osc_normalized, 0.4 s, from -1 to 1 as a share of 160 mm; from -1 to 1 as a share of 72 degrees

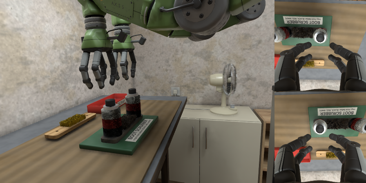R 442 -53 200, 0 0 -100, 0 100 0, 46, tips 18 -31 146, 18 31 147, -18 31 147, -18 -31 147. L 440 127 199, -1 0 -100, 0 100 0, 45, tips 18 31 146, 18 -30 146, -18 -30 146, -18 31 146. Base. Camera 150 604 267, 35 -92 -18, -94 -34 -6

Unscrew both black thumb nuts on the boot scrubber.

[-0.004, 0.000, 0.002, 0.000, 0.000, 0.000, 0.27, 0.000, 0.000, 0.000, 0.000, 0.000, 0.000, 0.000, 0.000, 0.000, 0.000, 0.000, 0.000, -0.005, 0.001, 0.001, 0.000, 0.000, 0.000, 0.28, 0.000, 0.000, 0.000, 0.000, 0.000, 0.000, 0.000, 0.000, 0.000, 0.000, 0.000, 0.000, -0.005, -0.002, 0.000]
